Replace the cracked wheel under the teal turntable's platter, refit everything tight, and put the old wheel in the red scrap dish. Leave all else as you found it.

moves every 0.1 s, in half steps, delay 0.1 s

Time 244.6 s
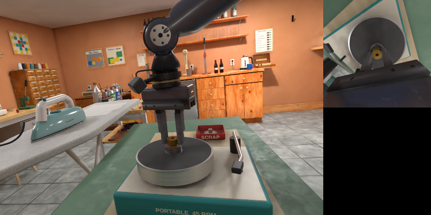C511 R500547355500600499415500553029e570441353

R502498501502538501500
R502498501502532501500
R502498501500526500500
R502498501499514502500
hold
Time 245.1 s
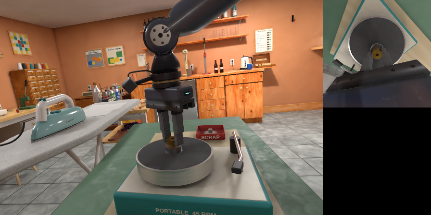C511 R500547355500600500435500576029e570441353

hold
R502498501500508500500
R502498501500516500500
R502498501502516501500
R502498501500512500500
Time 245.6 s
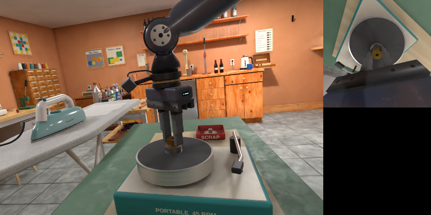C511 R500547355500600500441500581029e570441353

R502498501500508500500
hold
hold
R502498501500508500500
R502498501500516500500
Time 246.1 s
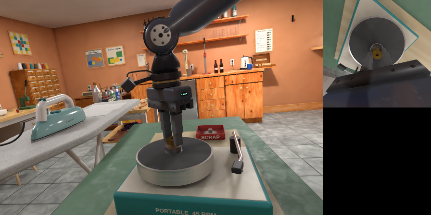C511 R500547355500600500444500583029e570441353

R502498501499516502500
R502498501499512502500
R502498501500508500500
hold
hold
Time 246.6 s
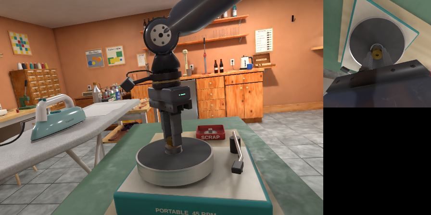C511 R500547355500600500453500588029e570441353

R504498502500510500500
R504498502500516500500
R502498501500516500500
R502498501502512501500
R502498501501508503500
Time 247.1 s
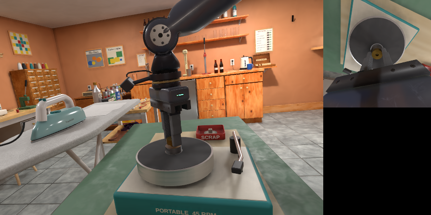C511 R500547355500600500461500592029e570441353

hold
hold
R504498502500508500500
R504498502500514500500
R502498501500514500500
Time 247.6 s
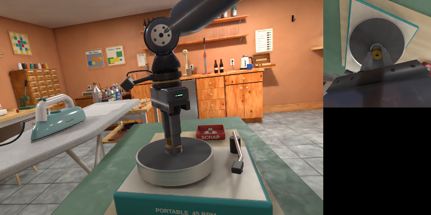C511 R500547355499600500466500594029e570441353

R502498501500512500500
hold
hold
R502498501500508500500
R502498501500514500500
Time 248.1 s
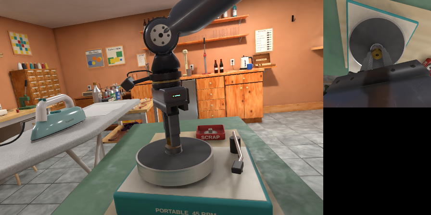C511 R500547355500600500473500596028e570441353

R502498501500516500500
R504498502500514500500
hold
hold
R504498502500504500517
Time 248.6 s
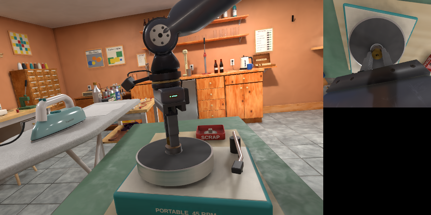C511 R500547355500600500481500598028e570441353

hold
hold
hold
R502494501
R502476501
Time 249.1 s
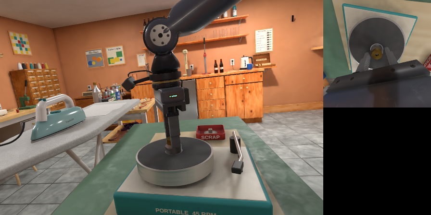C511 R500547355500600500483500599045e570441353

R503456499
R509432499
R517418501
R534416501
R552426500500500500535
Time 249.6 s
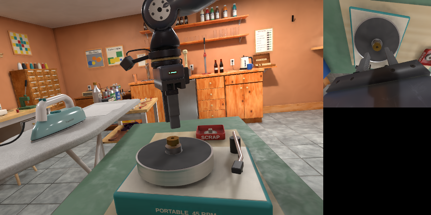C511 R502531355500600500483500599045e579432353

R570442499
R581456499
R583468498
R581476499
R563484500
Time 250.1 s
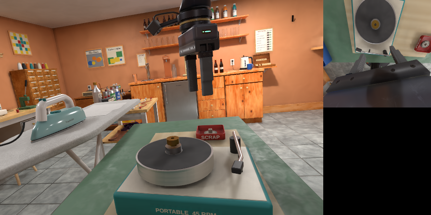C511 R522518354500600500483500599080e599419352

R543488501
R522494500
hold
R502500501
hold
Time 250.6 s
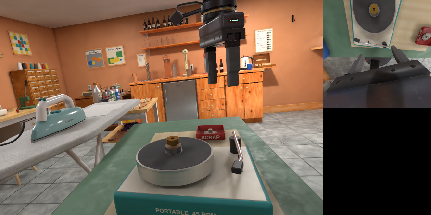C511 R530517354500600500483500599080e604417352

hold
hold
hold
hold
hold
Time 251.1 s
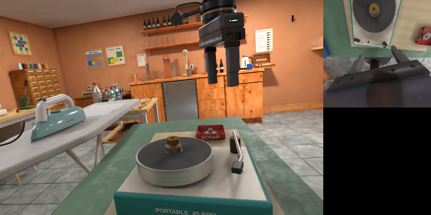C511 R530517354500600500483500599080e604417352

hold
hold
hold
hold
hold
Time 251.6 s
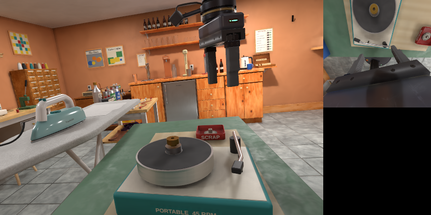C511 R530517354500600500483500599080e604417352

done
